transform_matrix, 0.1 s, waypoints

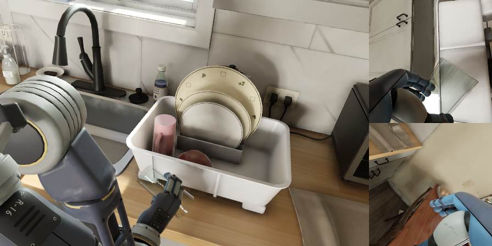R 542 100 308, 0 0 -100, 100 0 0, 81, tips 13 -10 103, 18 89 104, 3 90 105, -11 90 102. L 534 435 104, -37 89 -24, -57 -43 -70, 46, tips 15 -11 105, 17 -70 105, 4 -69 105, -11 -68 102. Camera 664 -18 598, -18 82 -54, 96 28 10
right matrix: 0.000 1.000 -0.002 0.542 1.000 0.000 -0.001 0.100 -0.001 -0.002 -1.000 0.308; gripper: 0.081; thumb: 0.013 -0.010 0.103; index: 0.018 0.089 0.104; middle: 0.003 0.090 0.105; ring: -0.011 0.090 0.102
left matrix: 0.735 -0.566 -0.374 0.534 0.125 -0.428 0.895 0.435 -0.667 -0.704 -0.244 0.104; gripper: 0.046; thumb: 0.015 -0.011 0.105; index: 0.017 -0.070 0.105; middle: 0.004 -0.069 0.105; ring: -0.011 -0.068 0.102

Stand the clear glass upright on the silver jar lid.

right matrix: 0.000 1.000 -0.001 0.542 1.000 0.000 0.000 0.101 0.000 -0.001 -1.000 0.308
left matrix: 0.895 -0.130 -0.426 0.468 0.321 -0.476 0.819 0.437 -0.310 -0.870 -0.384 0.107; gripper: 0.031; thumb: 0.014 -0.052 0.090; index: 0.017 -0.044 0.100; middle: 0.004 -0.056 0.102; ring: -0.010 -0.062 0.102
